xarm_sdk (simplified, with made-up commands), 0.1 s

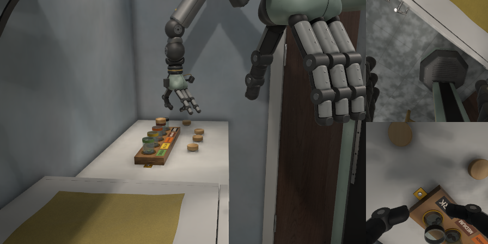R 218 -645 87, 0 0 -100, -35 94 0, 43, tips 0 -31 130, 23 101 131, 0 30 131, -23 103 129. L 432 219 290, 0 0 -100, 0 -100 0, 126, tips 0 76 145, 23 -74 147, 0 -74 147, -23 -74 147. Base. Camera 711 522 360, -40 -88 -25, -91 41 -2
right.set_servo_cartesian([217.5, -645.1, 86.7, -179.9, -0.2, -159.3])
right.set_gripper_position(289)
right.move_thumb(0.0, -30.6, 129.5)
right.move_index(23.0, 101.1, 130.6)
right.move_middle(0.0, 30.0, 130.9)
right.move_ring(-23.0, 102.5, 129.0)
left.set_servo_cartesian([432.5, 219.0, 290.2, -180.0, 0.1, 0.0])
left.set_gripper_position(850)
left.move_thumb(0.0, 75.7, 144.9)
left.move_index(23.0, -74.1, 146.5)
left.move_middle(0.0, -74.1, 146.5)
left.move_ring(-23.0, -74.1, 146.5)
base.move(0.0, 0.0, 0.0)

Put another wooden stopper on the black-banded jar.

right.set_servo_cartesian([180.5, -678.7, 75.7, -179.9, -0.3, -159.3])
right.set_gripper_position(315)
right.move_thumb(0.0, -32.8, 129.7)
right.move_index(23.0, 102.9, 128.9)
right.move_middle(0.0, 31.2, 130.8)
right.move_ring(-23.0, 102.6, 128.9)
left.set_servo_cartesian([432.5, 219.0, 289.7, -180.1, 0.1, 0.0])
base.move(0.1, 0.0, 0.0)
